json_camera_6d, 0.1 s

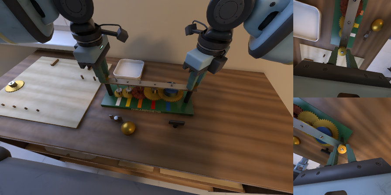R 153 -45 385, 0 61 79, 81 -46 36, 25. L -145 -74 407, 0 61 79, -13 79 -60, 25. Base. Head 9 52. Camera 1195, 0 -61 -79
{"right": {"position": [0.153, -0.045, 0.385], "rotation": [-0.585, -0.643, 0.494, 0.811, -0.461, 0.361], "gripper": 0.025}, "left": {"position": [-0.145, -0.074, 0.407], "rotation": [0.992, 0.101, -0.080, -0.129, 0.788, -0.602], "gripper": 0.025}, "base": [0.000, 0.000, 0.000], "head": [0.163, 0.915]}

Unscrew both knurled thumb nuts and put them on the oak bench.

{"right": {"position": [0.153, -0.045, 0.385], "rotation": [-0.589, -0.641, 0.492, 0.808, -0.464, 0.363], "gripper": 0.013}, "left": {"position": [-0.144, -0.074, 0.407], "rotation": [0.992, 0.098, -0.080, -0.126, 0.788, -0.603], "gripper": 0.013}, "base": [0.000, 0.000, 0.000], "head": [0.161, 0.915]}
